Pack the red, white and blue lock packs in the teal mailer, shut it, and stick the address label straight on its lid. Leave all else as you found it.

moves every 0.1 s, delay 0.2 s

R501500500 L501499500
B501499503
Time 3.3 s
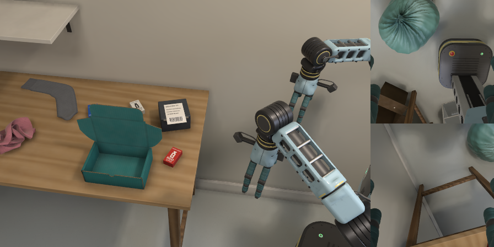C545 R600702469500600501451501413112t519434631i519566631m481566631r481434631e670667491 L554700396500600500549500587112t519566631i519434631m481434631r481566631e599673341

B502498512
B504496525
B507494538
B510492549
L501500501 B511490559
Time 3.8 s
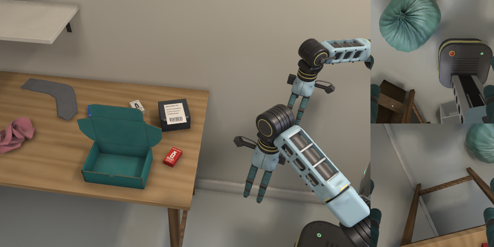C545 R595702466501600501457501410112t519434631i519566631m481566631r481434631e664667492 L555700390500600500543500590112t519566631i519434631m481434631r481566631e603673338

B513489567
B514488572
B515488576
B515488578
B515488578
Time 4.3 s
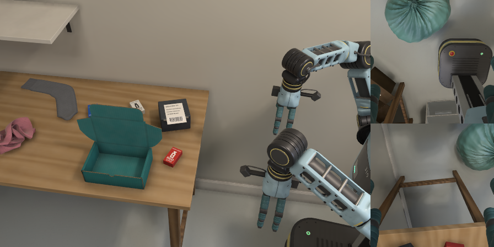C545 R579702451500600501481501402112t519434631i519566631m481566631r481434631e640667493 L559700368500600500520500598112t519566631i519434631m481434631r481566631e618674329

B514488575
R502499501 B513488571
B512489564
B511491555
B509493545
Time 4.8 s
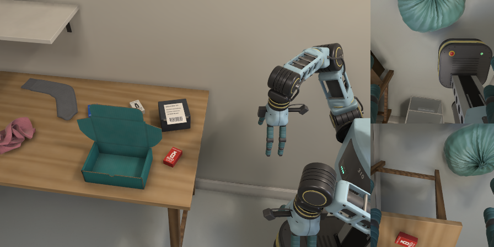C545 R567702431500600501508501400112t519434631i519566631m481566631r481434631e614667488 L570700345500600500493500600112t519566631i519434631m481434631r481566631e637674324

B506495534
B503496521
B501498509
hold
hold
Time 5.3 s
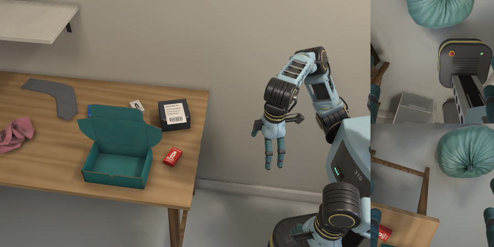C545 R564702422500600501519501402112t519434631i519566631m481566631r481434631e604667484 L576700337500600500482500598112t519566631i519434631m481434631r481566631e646674323

hold
hold
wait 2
R501497501 L501497501
R501494501e499495499 L501494501e499494500
R501489501e499489500 L501489501e499489500
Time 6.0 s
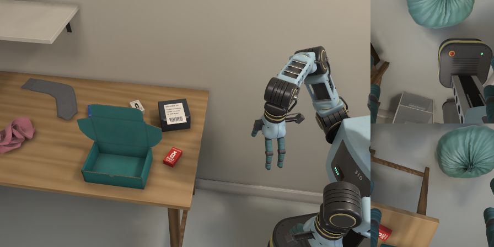C545 R564702422500600501519501402112t519434631i519566631m481566631r481434631e604667484 L576700337501600500482500598112t519566631i519434631m481434631r481566631e645673323

R501484501e499483500 L501483501e499483500
R501478501e499478500 L501478501e499478500
R501473501e499475499 L501473501e499474501
R501469501e500473498 L501468501e498472502
R501467501e500473497 L501467501e497471502
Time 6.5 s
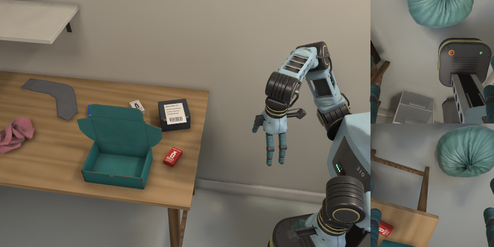C545 R564695422500600501519501402112t519434631i519566631m481566631r481434631e604660484 L576693337501600500482500598112t519566631i519434631m481434631r481566631e645667323

R501468501e500472498 L501467501e497472502
R501470501e499472499 L501470501e498472501
R501471501e499472499 L501471501e499472500
R501471501e499472499 L501471501e499472500
R501471501e499472499 L501470501e499472501
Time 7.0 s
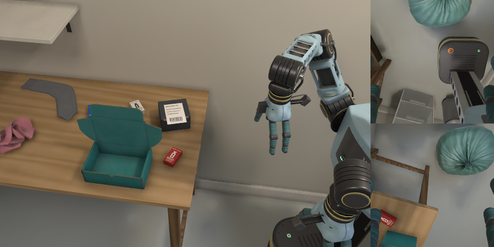C545 R564683422500600501519501402112t519434631i519566631m481566631r481434631e604649483 L576680337500600500482500598112t519566631i519434631m481434631r481566631e645656324

R501472501e499472499 L501471501e499472500
R501471501e499472499 L501471501e499471501
R501472501e499472500 L501472501e499472500
R501471501e499472499 L501471501e499472501
R501472501e499473499 L501471501e499472500
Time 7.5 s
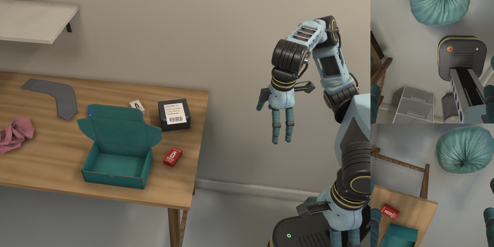C545 R564671422500600501519501402112t519434631i519566631m481566631r481434631e604638483 L576669337501600500482500598112t519566631i519434631m481434631r481566631e645644324

R501472501e499473499 L501472501e499472500
R501473501e499472500 L501473501e499472500
R501471502e499472500 L501472501e499472500
R501472502e499472500 L501471502e499472500
R501471501e499472499 L501470502e499472500
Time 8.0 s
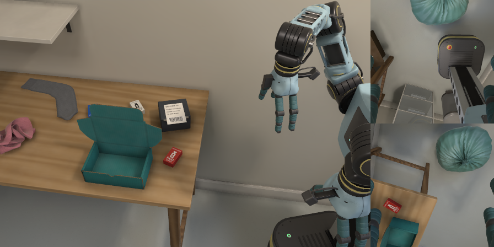C545 R564660422500600501519501402112t519434631i519566631m481566631r481434631e604626483 L576658337501600500482500598112t519566631i519434631m481434631r481566631e645633324

R501470501e499472499 L501470502e499471501
R501471501e499472499 L501471501e499471500
R501472501e499472499 L501472501e499472500
R501473501e499472500 L501472501e499472500
R501471501e499472499 L501471501e499472500
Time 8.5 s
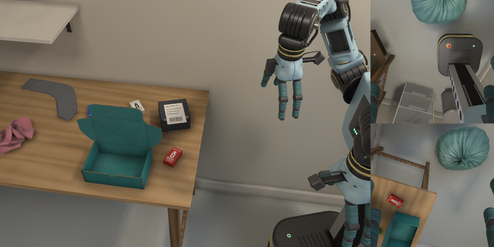C545 R564649422500600501519501402112t519434631i519566631m481566631r481434631e604615483 L576647337500600500482500598112t519566631i519434631m481434631r481566631e645622324

R501470501e499472499 L501470501e499471501
R501470502e500472499 L502470501e499471500
R501471502e500472499 L502471501e499472500
R501472502e499472499 L501472501e499472500
R501472501e499472499 L501472501e499472500
